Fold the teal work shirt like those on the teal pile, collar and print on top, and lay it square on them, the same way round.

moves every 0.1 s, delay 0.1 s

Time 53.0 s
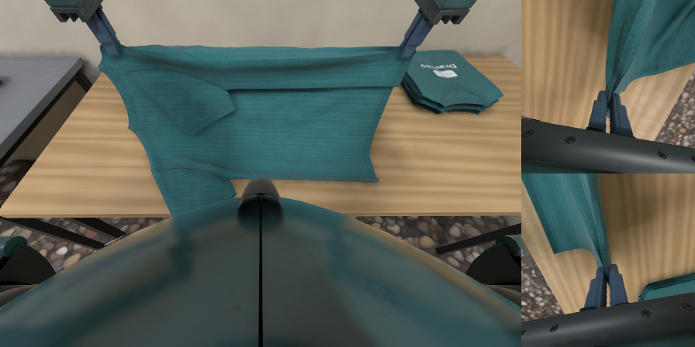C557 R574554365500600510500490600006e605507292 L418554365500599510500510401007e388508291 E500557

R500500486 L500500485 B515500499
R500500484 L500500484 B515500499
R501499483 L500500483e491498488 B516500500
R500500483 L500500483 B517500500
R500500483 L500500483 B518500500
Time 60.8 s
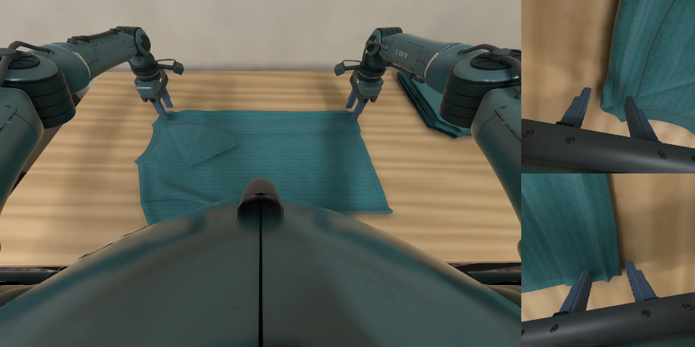C557 R574612387500600500499500600054e575541314 L418612386500600500500500400054e416541313 E500557

R500484501 L500485501
R500480500 L500480500
R501476498 L499476498
R500475495 L500475495
R500473491 L501474491
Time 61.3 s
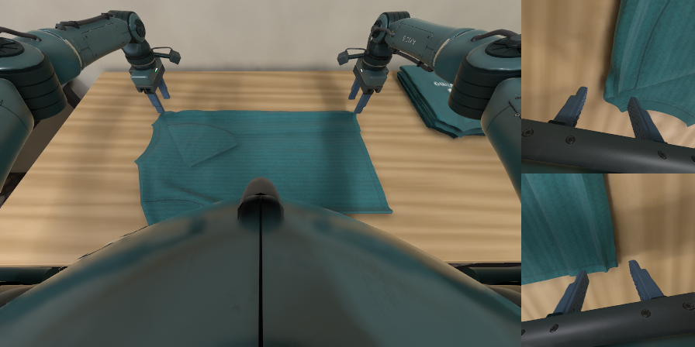C557 R574603387500600500499500600060e579534313 L418603387500600500500500400060e412535312 E500557

R500474487 L500473487e477476490
R501476482 L500476481
R501481479 L500481479
R500489485 L500490485
hold
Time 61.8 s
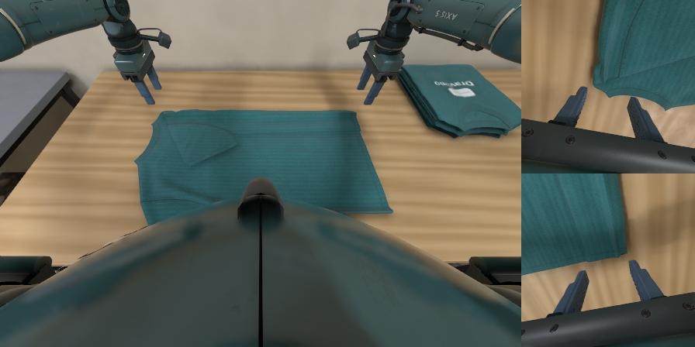C557 R574591380501600500499500600060e590525308 L418591380499600501500501400060e402525307 E500557

hold
hold
B499500500
B490498500
B475495501
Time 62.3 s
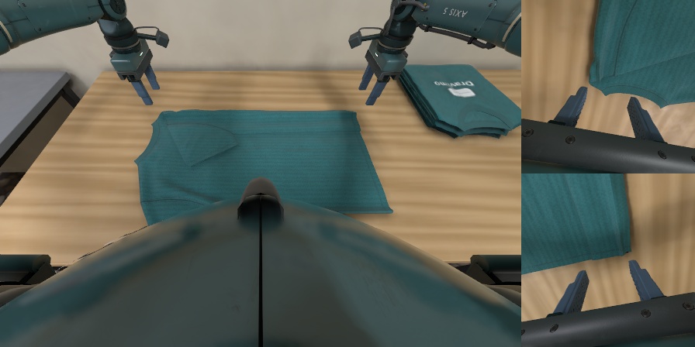C557 R574590379500600500499500600060e592525306 L418590378500600500500500400060e400524305 E500557

B461492502
B456491502
B462492502
B477495501
R500501502
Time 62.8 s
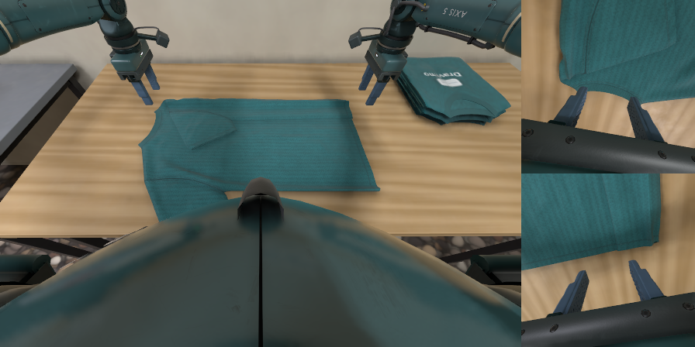C557 R574590379500600500499500600060e592525307 L418590378500600500500500400060e400525306 E500557

hold
hold
hold
hold
hold
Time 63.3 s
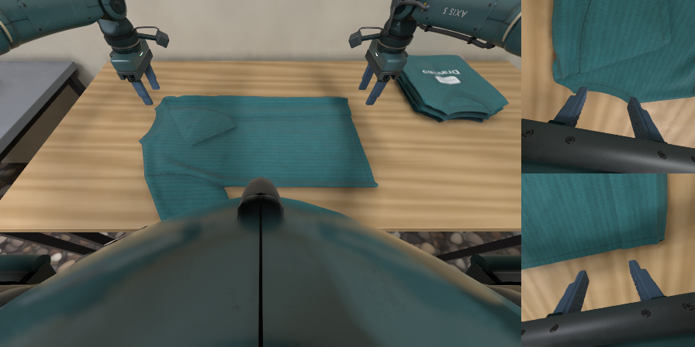C557 R574590379500600500499500600060e592525307 L418590378500600500500500400060e400524306 E500557

L500500500
hold
hold
hold
R499501493 L503501491
R498503485 L506502480
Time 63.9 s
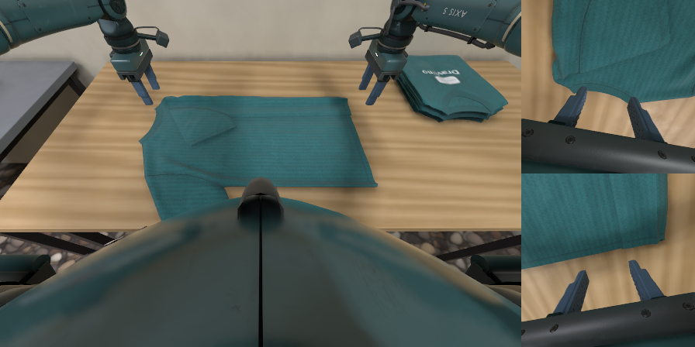C557 R574590379500600500499500600060e592525307 L418590378500600500500500400060e400524306 E500557

R498504477 L509503469
R497505473 L511504463
R497505470 L512504459e476492479
R496505469500500500497 L512504458499500499497
R496505470 L512504459
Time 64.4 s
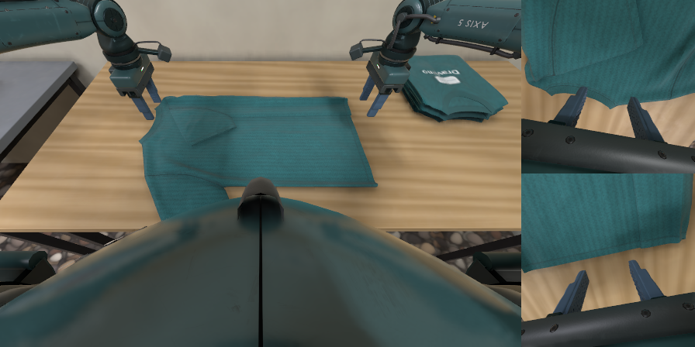C557 R572592366501600500499500600060e604522298 L423592361499600501500501400060e386521295 E500557

R496505470 L512505459
R497506469 L512505459
R497506469499501501500 L513504459
R496506470 L512504459e489497485
R496505470e512497485 L512504459
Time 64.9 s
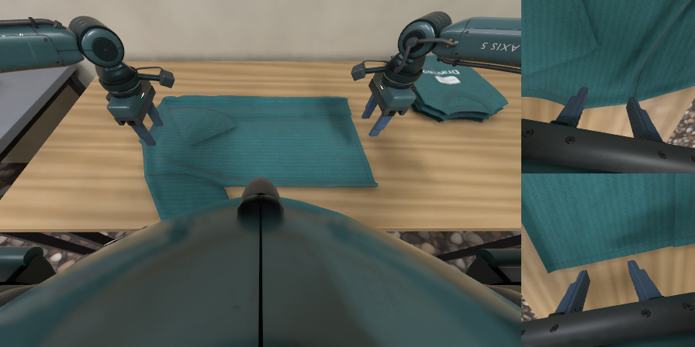C557 R570595352500600501499499600057e611522291 L429594342500600501500501400057e379521287 E500557

R496505470 L512504459
R496505470 L512504459
R496506470 L512504459
R497506470 L512504460
R497505473 L511504464
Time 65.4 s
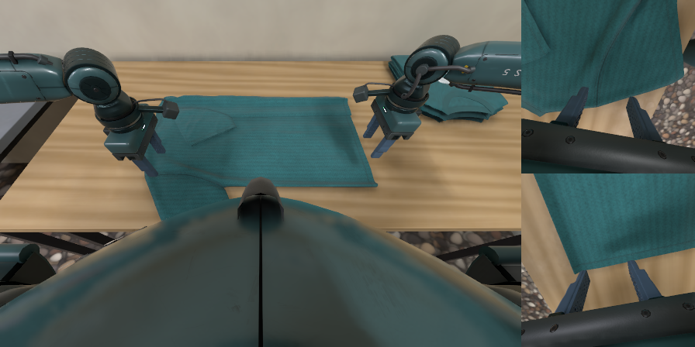C557 R568598334500600500500500600057e619523281 L436596318500600501500501400057e374522279 E500557

R497504478 L509503469
R498503484 L506502477
R499502488 L504502484
R499501493 L503501491
hold
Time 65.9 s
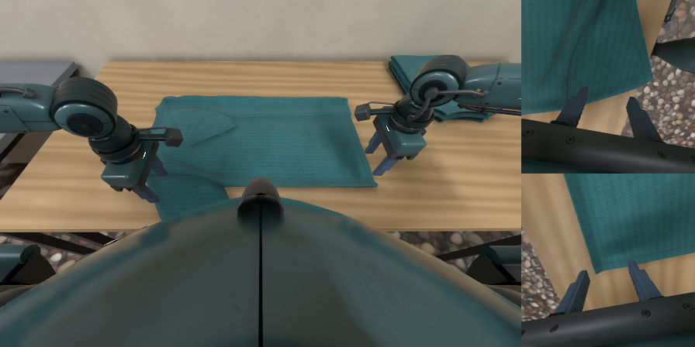C557 R567600325500600500500500600057e621524277 L439597306500600501500501400057e372523277 E500557

hold
hold
hold
R501500501500500500497 L503501499499497500497
R502501501 L506501498499494500500
R502502501 L509502497500491500500
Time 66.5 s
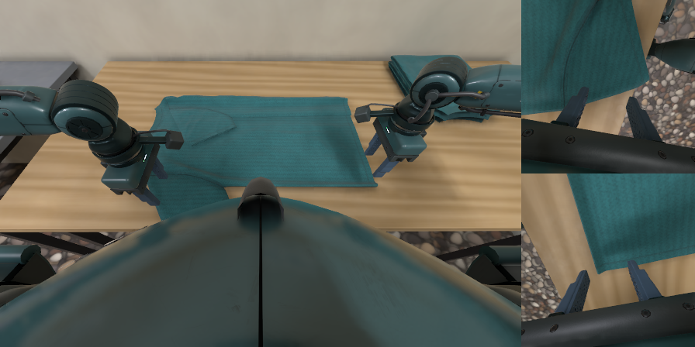C557 R567600325500600500500500600057e622524277 L440598305500600500502500400054e373523277 E500557

R502503501 L510503495500489500500e507496510
R502504501 L511505495500487500500
R503506501500500500497 L511506496500487500497
R502507500 L510508496500487500500
R502507500 L509509496500487500500
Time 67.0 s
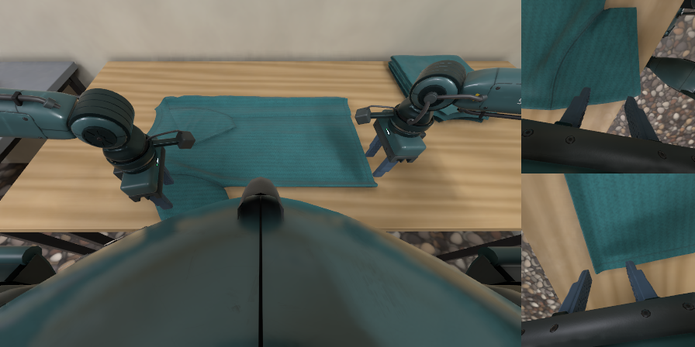C557 R568602325500600500500500600051e622525277 L445600303500600500522500402051e376523283 E500557

R502508501 L508510496500487500500
R502509501500500500497 L508511497500487500497
R501510500 L507512497500487500500
R501510500 L506512497500487499500
R501511500 L506513498500490499500
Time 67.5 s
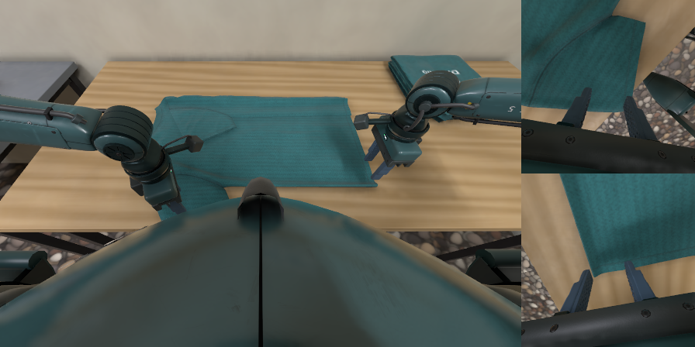C557 R569606325500600500500500600048e621527278 L450605301500600500544500410048e380525288 E500557

R501513500 L505514498499493500500
R501513500 L504515498
R501513500e498501504 L503514498500499500500e506506506
R500511500 L502512499e504503505
R500508500 L501509500
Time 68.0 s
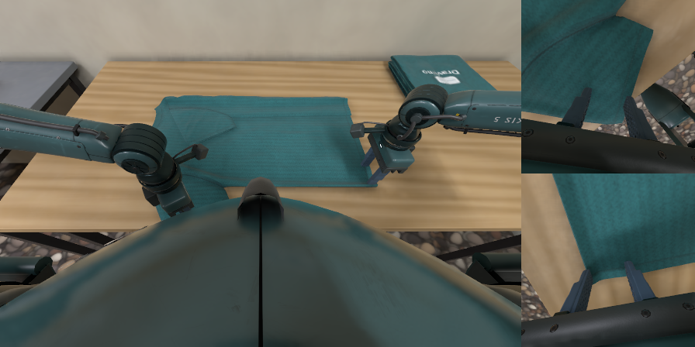C557 R570613325500600500500500600048e621528279 L452612300500600499554499416048e383529292 E500557

hold
hold
R500500500 L500500500
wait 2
R500501500 L500501500
R500502500 L500502500
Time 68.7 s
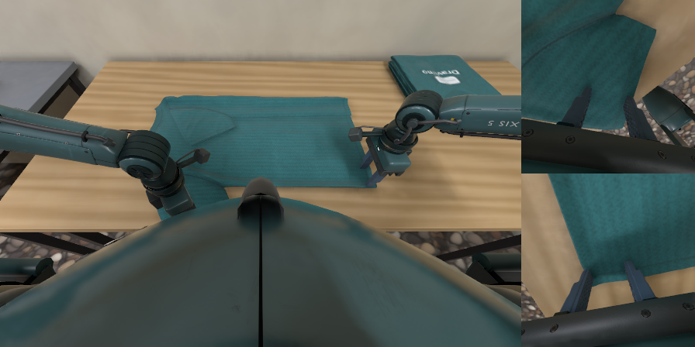C557 R570615325500600500500500600048e620529280 L452615300500600499554499416048e383530293 E500557

R500503500 L500503500
R500503500 L500503500
R500503500 L500503500
R500503500 L500503500
R500503500 L500503500
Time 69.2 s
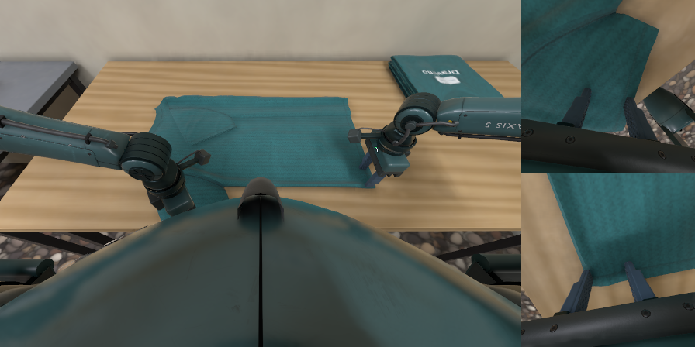C557 R570616326500600500500500600048e620529280 L452616300500600499554499416048e384531293 E500557

R500504500 L500502500
L500503500
hold
R500503500
R500502500500500500495 L500502500500500500494
R500503501 L499502501
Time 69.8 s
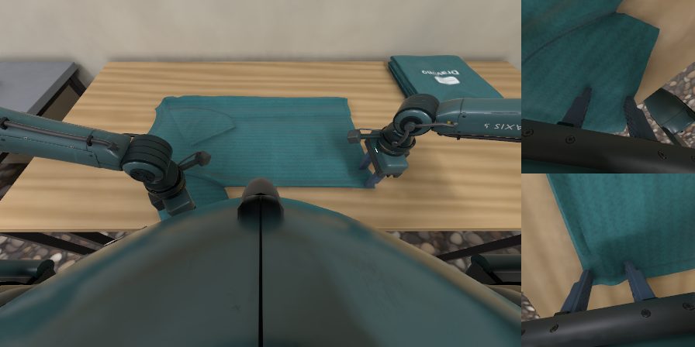C557 R570617326500600500500500600048e620529281 L452617300500600500554500416048e384531293 E500557

R500503502499500500492 L499503502499500500490
R500503502 L498503502
R500503502499500500495 L498502503499500500495
R501503503 L498502503500500500500
R501503503500500500495 L498503503500500500495
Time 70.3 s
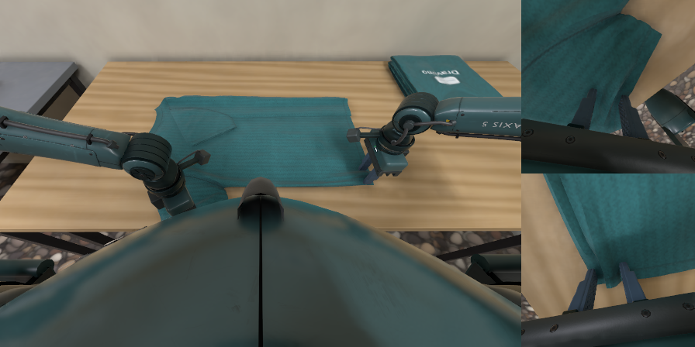C557 R570617327500600500500500600033e620529281 L452617301500600500554500416033e383531293 E500557

R500503503 L498502503
R500503503499500500494 L498502503500500500495
R500503503 L498503503
R501503502499500500496 L498502503500500500495
R501503503 L498502504
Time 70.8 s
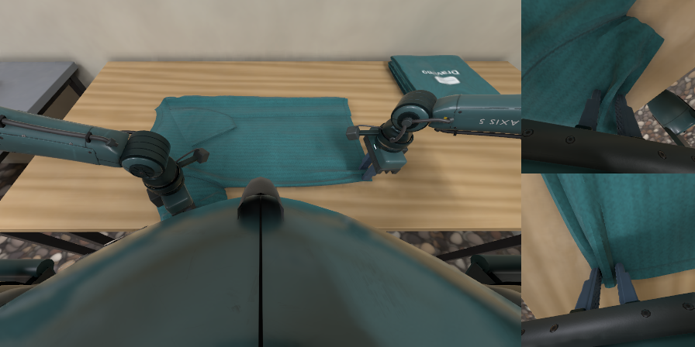C557 R570617328500600500500500600022e619529282 L451617302500600500554500416023e383531293 E500557

R501503504500500499491 L498503504499500500491
R501503505500500499491 L497503505500500500491
R500503505500500500495 L497502505500500500495
R500503504500500500495 L497503504
hold
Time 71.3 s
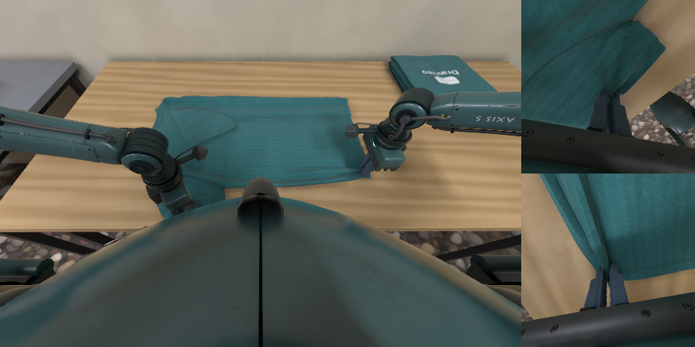C557 R570617330500600501500499600004e618529283 L450617304500600500554500416004e382531292 E500557

R501503501
L499502501
R501503501500500500490 L499502501500500500490
hold
hold
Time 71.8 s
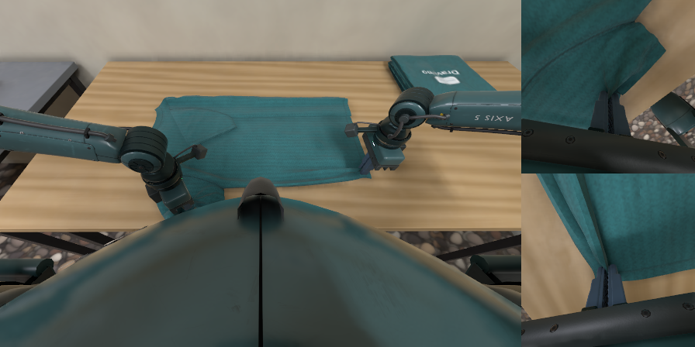C557 R570616331500600500500500600004e618529284 L450617304501600500554499416004e382531292 E500557

R501501501 L499497501
R501498501 L499492502500501501500
R501494501 L500485503
R501491501 L500480504500502500500
R501490501 L500478506500503500500
